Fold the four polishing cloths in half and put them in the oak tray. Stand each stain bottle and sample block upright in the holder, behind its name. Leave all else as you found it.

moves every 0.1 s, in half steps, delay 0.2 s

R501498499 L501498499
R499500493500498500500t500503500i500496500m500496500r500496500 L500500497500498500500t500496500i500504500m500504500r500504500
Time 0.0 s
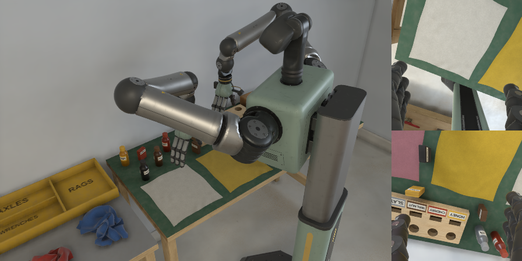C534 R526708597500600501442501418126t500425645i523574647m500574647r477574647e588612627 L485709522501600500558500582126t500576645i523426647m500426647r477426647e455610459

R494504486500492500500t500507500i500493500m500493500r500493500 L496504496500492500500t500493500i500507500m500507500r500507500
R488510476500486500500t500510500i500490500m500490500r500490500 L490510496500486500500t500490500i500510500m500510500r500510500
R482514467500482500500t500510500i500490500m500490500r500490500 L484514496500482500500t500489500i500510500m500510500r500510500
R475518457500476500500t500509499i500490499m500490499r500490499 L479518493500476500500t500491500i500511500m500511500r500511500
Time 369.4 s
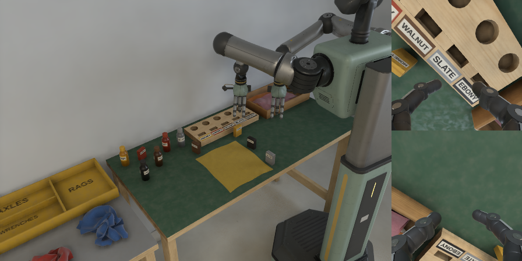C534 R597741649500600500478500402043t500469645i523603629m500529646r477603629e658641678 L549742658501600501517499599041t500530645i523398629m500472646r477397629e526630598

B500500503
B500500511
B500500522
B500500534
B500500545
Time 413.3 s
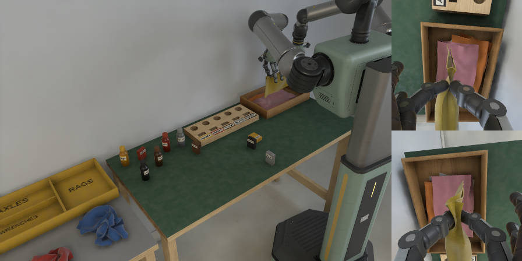C534 R631715719495600506557507418000t500490645i523577645m500507648r477578645e698617685 L592714696496600505442493582000t500499643i523422645m500481646r477422645e566619626

R478506535510500504500 L476506535507500504500
R477506534510500504500 L477506534507500504500
R477506534508500506500 L476508532506500503500
R476508532507500504500 L476510532504500501500
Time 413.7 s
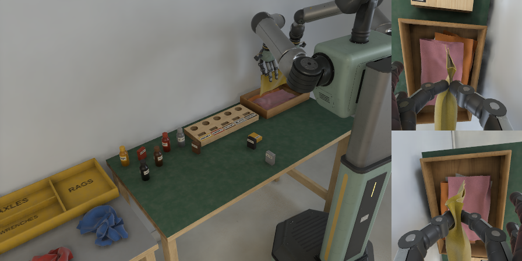C534 R626716728492599512557514419000t500490645i523577645m500507648r477578645e694619686 L587715705493599510443488581000t500499643i523422645m500481646r477422645e569621629

R476512532507500504500e472532505 L474512531503498503500
R476512532507500504500 L474512531503500503500
R477514531507500504500 L476514529504500501500
R477514528507500504500 L480518525
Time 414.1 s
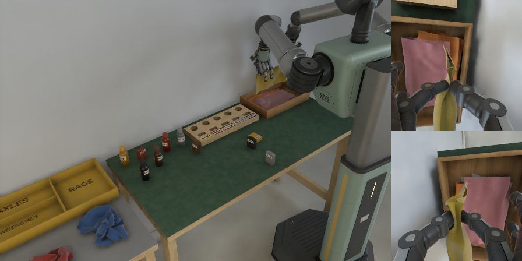C534 R620719736488598517557521420000t500490645i523577645m500507648r477578645e689624687 L581718713491599512443485581000t500499643i523422645m500481646r477422645e574626632

R483522520 L487526513
R491530508 L494532503501500501500
R499536496501500501500 L501538493
R506538486 L509538483
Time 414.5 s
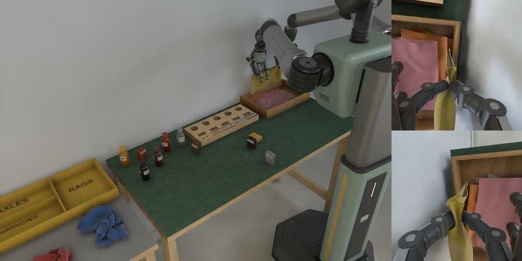C534 R616723743486597520556525421000t500490645i523577645m500507648r477578645e684629687 L577722719491599514443484580000t500499643i523422645m500481646r477422645e580633634

R513534479500500500500 L513534473500500500500
R516532473497500497500 L516530470497500497500
R520530469496500496500 L519530468496500496500
R520526469492500494500 L520528466494500494500
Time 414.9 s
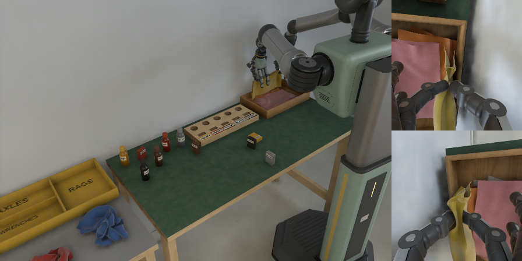C534 R617731741486597520556525421000t500490645i523577645m500507648r477578645e685633688 L579731717490599514443483580000t500499643i523422645m500481646r477422645e577636634

R522524468490500493500 L522526465493500496500
R520524466492500494500 L520524466493500496500
R523522466492500494500 L520524466494500494500
R523520466490500493500 L522522465494500494500
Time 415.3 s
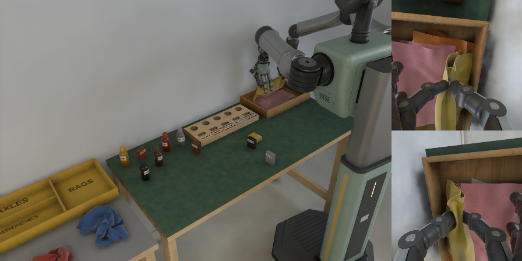C534 R621738735490598515557518420000t500490645i523577645m500507648r477578645e687635689 L583737710493599510442488581000t500499643i523422645m500481646r477422645e574638634

R522518465490500493500 L523520463494500497500
R523516463492500494500 L522520462494500497500
R524516462492500494500 L523518463494500494500
R524516465492500494500 L523516466494500494500
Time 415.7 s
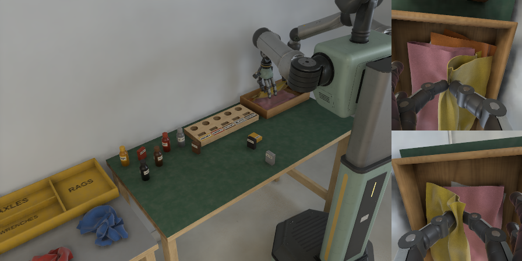C534 R626743728494599508558510419000t500490645i523577645m500507648r477578645e688637689 L588743704496600505442494581000t500499643i523422645m500481646r477422645e571640633

R520514469492500494500 L519514470
R516510473494500494500 L514514475496500499500
R510506482496500496500 L510508482
R507502487 L507504487499500499500
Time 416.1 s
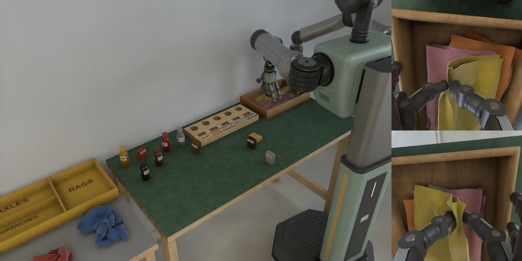C534 R631747721498600502558503419000t500490645i523577645m500507648r477578645e691638690 L593747697499600502442498581000t500499643i523422645m500481646r477422645e569641632

L503500492
R500498497
hold
hold
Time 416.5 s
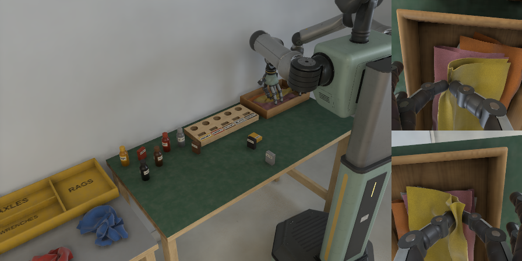C534 R633748718500600500558500419000t500490645i523577645m500507648r477578645e691639690 L595748694500600500442500581000t500499643i523422645m500481646r477422645e568642632

R500498497t500511496 L501498496
R501498496t500503498i500507497m500491495r500506497 L503498492t500504500i500494497m500505498r500494497
Rt500490500i500516492m500509498r500513493 L503498492t500520502i500484491m500496500r500487493
R500496494t500481499i500520488m500521498r500518489 L503498492t500527502i500482489m500490501r500482489
Rt500479500i500516490m500523499r500515491 Lt500527501m500488502r500485491
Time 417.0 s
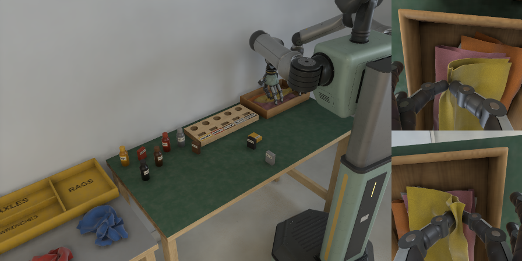C534 R633748718500600500558500418000t500490645i523579644m500507649r477579644e691639690 L595748694500600500442500581000t500499643i523421645m500482646r477421644e568642632

R500498497t500485500i500511491m500516500r500510493 Li500489492m500492501r500490493
Rt500493500r500507495 Li500492494r500493495
Ri500504497r500505496 Lt500505500r500494495
Rr500504497 Lr500496497
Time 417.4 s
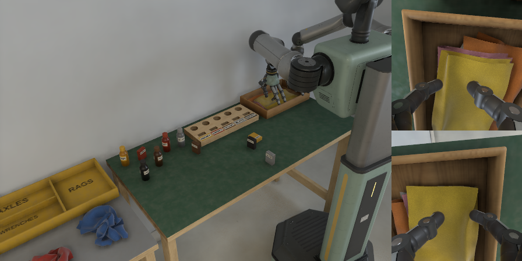C534 R633748718500600500558500418038t500472645i523599632m500527647r477597633e691639690 L595748693500600500442500581036t500526645i523403633m500472647r477403634e567642632

hold
hold
hold
R501490496 L499488496
R500480494 L499476493
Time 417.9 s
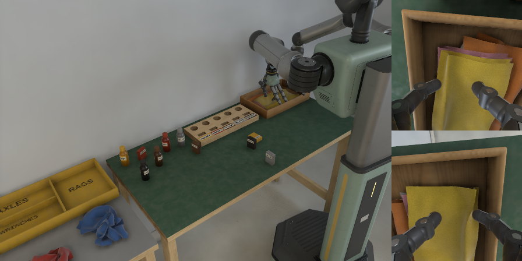C534 R633748718500600500558500418042t500470645i523603629m500529647r477603629e691639690 L595748693500600500442500581041t500530645i523398629m500471647r477397629e567642632

R499468493 L496460490
R500460492e503474497 L493448487500498500500
R500452486500502500500e501468496 L487442479500494500500
R497448477500506500500 L481444466500488500500
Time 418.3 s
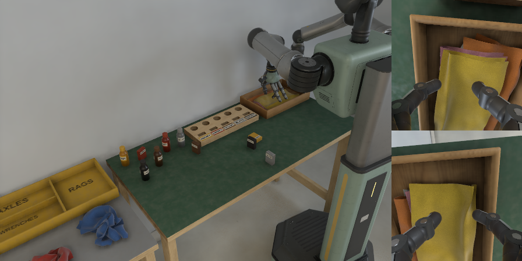C534 R633743718500600500558500418042t500470645i523603629m500529647r477603629e693637690 L595742692500600500442500581041t500530645i523398629m500471647r477397629e566639631

R492452466500512500500 L468454450500478500500
R489460455499518499500 L457464439500468500500
R485474445499522499500 L453474434499466499500
R484480438500526500500 L453480434499464499500
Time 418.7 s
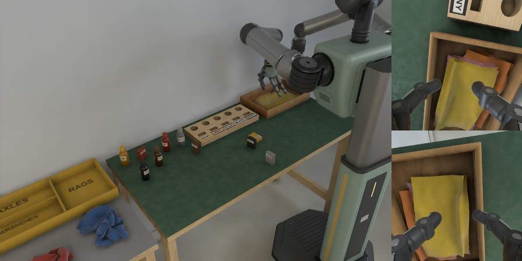C534 R633733712500600501552501415042t500470645i523603629m500529647r477603629e695630689 L589731684500600501432499573041t500530645i523398629m500471647r477397629e556631625

R484484435500528500500 L455486437500462500500e447486454
R484486435497528500500 L458492440500462500500e454484456
R482490433497528500500 L460496442499462499500e454496456
R479496433500528500500 L461500443499464499500e458504457
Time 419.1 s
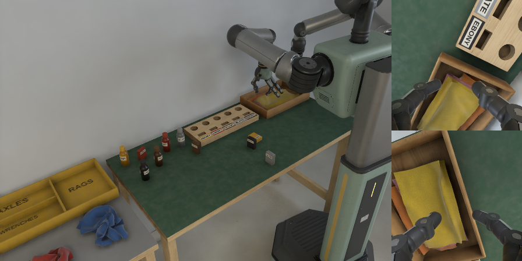C534 R629729699500600500534500406042t500470645i523603629m500529647r477603629e696628688 L579727671500600501414499551041t500530645i523398629m500471647r477397629e542628615

R477500430500528500500 L460502444500464500500
R475502429497528500500 L461502446500464500500
R475504429499528501500 L461500446500462500500
R477504430500528500500 L461500446499462501500
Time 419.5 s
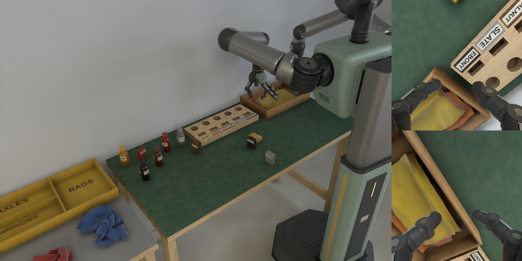C534 R624729685500600500514500401042t500470645i523603629m500529647r477603629e693629688 L570728659500600501403500526041t500530645i523398629m500471647r477397629e531628604

R477504430499528499500e458508494 L461502446499464499500
R477504430500530500500e453494490 L462502447499464499500
R475504429500530500500e452486485 L461502446500462500500e476488450
R477504430499528501500e452496485 L462500444500462500500e482484450
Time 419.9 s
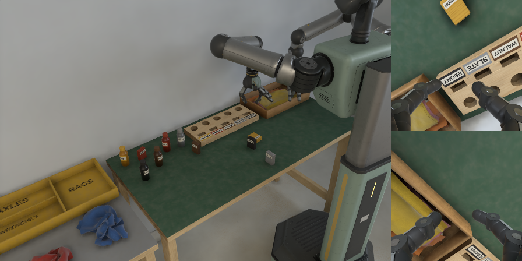C534 R619730670500600500492500400042t500470645i523603629m500529647r477603629e685632688 L561728648501600500400501497042t500530645i523398629m500471647r477397629e523630592

R478504432497528500500 L464498446500464500500e478498443
R478504429497528500500 L462500447500464500500e479510445
R478506432500528500500 L464502449499464501500e479510445
R477504433500528500500 L462500447499462501500e481510440
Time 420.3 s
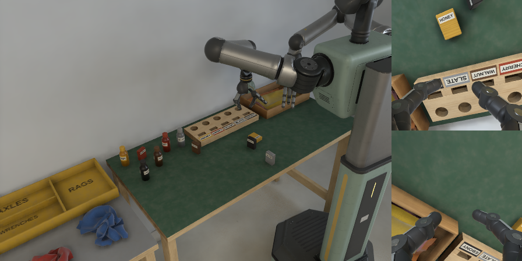C534 R613732655500600500470500404042t500470645i523603629m500529647r477603629e675631685 L552729636501600501405501469042t500530645i523398629m500471647r477397629e517628579

R478504432500528500500e447496474 L462500447500462500500e484514438
R479504433500528500500e445488470 L465500447500464500500e486514438
R479504436499526501500e451502473 L468500450500466500500
R482504442499524501500e459510476 L471500456500470500500
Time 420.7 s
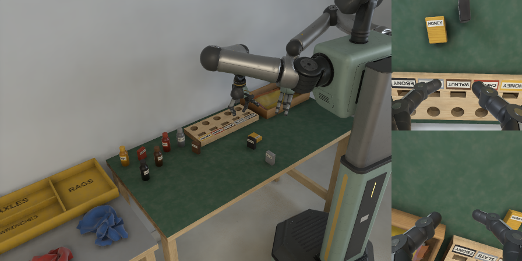C534 R607733641500600500451501413042t500470645i523603629m500529647r477603629e663632680 L543729625500600500417501444042t500530645i523398629m500471647r477397629e513631565

R486502452500520500500e463510477 L475500466499474501500
R489500463500514500500 L480500472499480501500
R493500476499510501500 L489498480500486500500
R499502484499506501500 L494498486500492500500
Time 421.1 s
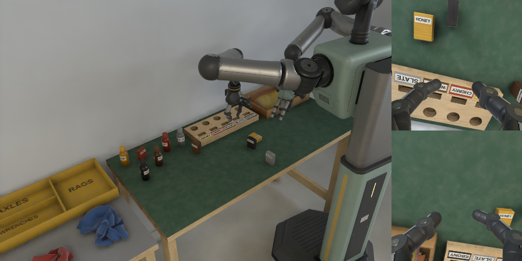C534 R603734629500600500437501422042t500470645i523603629m500529647r477603629e653633674 L536730616500600500431500427042t500530645i523398629m500471647r477397629e511634553

R500500492
R503498497500500500500 L501498499
R503498500
hold
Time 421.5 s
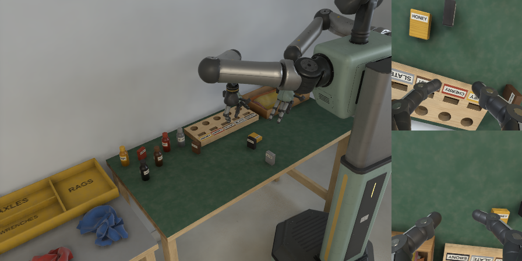C534 R602734626500600500434500425042t500470645i523603629m500529647r477603629e651634673 L535730614500600500435500424042t500530645i523398629m500471647r477397629e511635548

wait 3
L506498500
R506500500 L506498500500498500500
hold
R503498500
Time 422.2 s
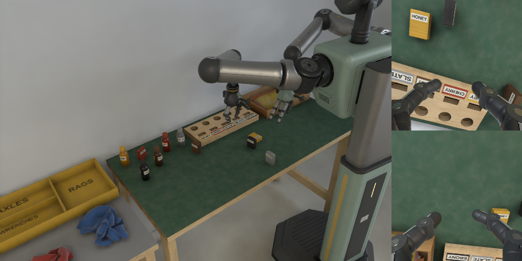C534 R602734626500600500434500425042t500470645i523603629m500529647r477603629e651634673 L535730614500600500435500424042t500530645i523398629m500471647r477397629e511635549

hold
B500503499
B499511498
B498522496
